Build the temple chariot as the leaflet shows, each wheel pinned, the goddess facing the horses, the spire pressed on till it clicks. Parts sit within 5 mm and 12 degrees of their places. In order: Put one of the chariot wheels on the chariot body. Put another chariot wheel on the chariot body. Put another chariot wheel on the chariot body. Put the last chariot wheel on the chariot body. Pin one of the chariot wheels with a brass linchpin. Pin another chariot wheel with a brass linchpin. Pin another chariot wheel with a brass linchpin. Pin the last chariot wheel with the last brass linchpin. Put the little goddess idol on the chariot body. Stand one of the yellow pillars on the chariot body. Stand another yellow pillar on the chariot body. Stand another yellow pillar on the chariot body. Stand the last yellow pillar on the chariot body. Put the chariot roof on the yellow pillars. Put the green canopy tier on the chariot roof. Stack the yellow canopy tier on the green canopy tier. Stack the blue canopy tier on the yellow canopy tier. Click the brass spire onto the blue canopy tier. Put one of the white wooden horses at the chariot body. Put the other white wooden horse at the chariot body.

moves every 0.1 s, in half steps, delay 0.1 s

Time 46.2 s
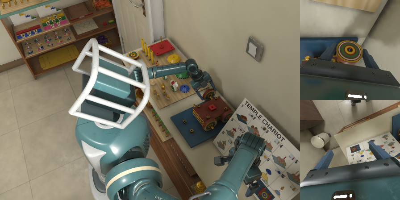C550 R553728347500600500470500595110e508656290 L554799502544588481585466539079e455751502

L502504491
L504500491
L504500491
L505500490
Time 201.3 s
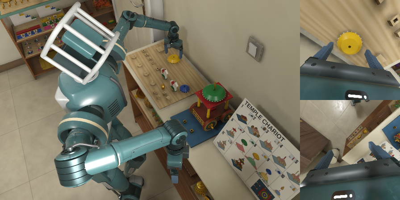C550 R500728361501600500511500599110e436656327 L509801596498600501418498557098e448711572

L499532498
L499534498
L501528498
L500520500
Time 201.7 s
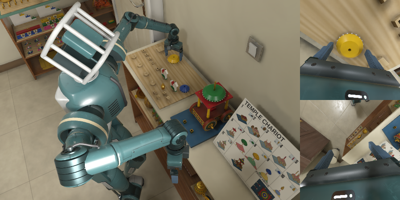C550 R500728361501600500511500599110e436656327 L509806596497600500418498557098e450713571

L500514500
hold
hold
L500500500500498500476
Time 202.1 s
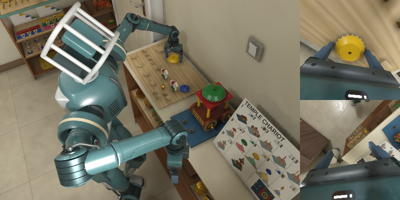C550 R500728361501600500511500599110e436656327 L509810596497600500418498557098e452715570

hold
hold
hold
hold
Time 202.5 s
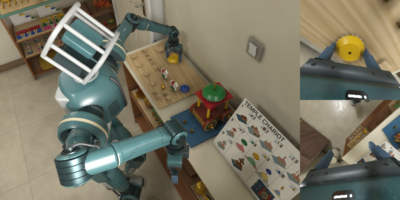C550 R500728361501600500511500599110e436656327 L509810596497600500417498556083e452715570

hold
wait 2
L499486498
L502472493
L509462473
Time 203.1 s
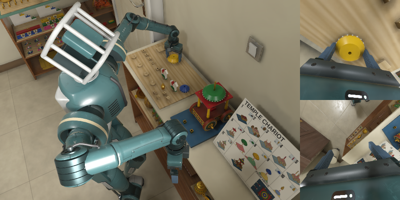C550 R500728361501600500511500599110e436656327 L509808596497600500417498556083e451714571

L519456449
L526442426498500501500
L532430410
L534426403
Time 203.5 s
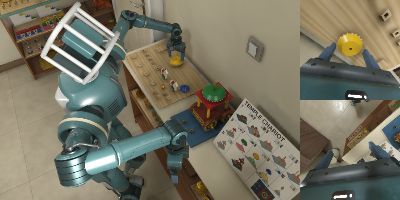C550 R500728361501600500511500599110e436656327 L514797583498600500417498556083e447711572

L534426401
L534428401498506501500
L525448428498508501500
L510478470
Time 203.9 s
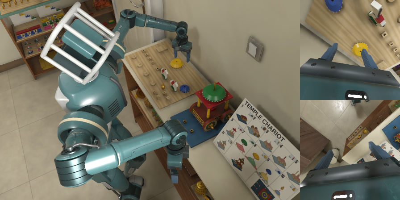C550 R500728361501600500511500599110e436656327 L521781562498600500419498558074e448709572

hold
hold
L495512518
L488526537502498499524
